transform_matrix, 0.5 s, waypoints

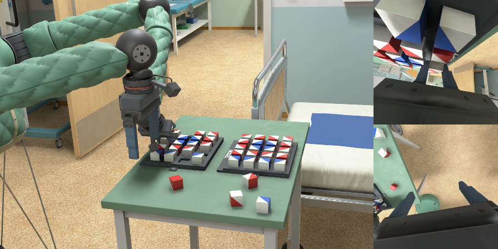R 847 -374 269, 0 0 -100, 0 -100 0, 110. L 684 163 49, 0 70 -71, -100 0 0, 31. Camera 1277 -1334 695, -30 89 -35, 95 30 -5
right matrix: 1.000 -0.001 -0.002 0.847 -0.001 -1.000 0.000 -0.374 -0.002 0.000 -1.000 0.269; gripper: 0.110
left matrix: 0.003 -1.000 -0.003 0.684 -0.709 -0.004 0.705 0.163 -0.705 0.000 -0.709 0.049; gripper: 0.031

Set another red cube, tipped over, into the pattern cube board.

right matrix: 1.000 -0.001 -0.001 0.847 0.000 -1.000 0.001 -0.374 -0.001 -0.001 -1.000 0.269
left matrix: 0.003 -1.000 -0.003 0.683 -0.708 -0.004 0.706 0.165 -0.706 0.000 -0.708 0.044; gripper: 0.021
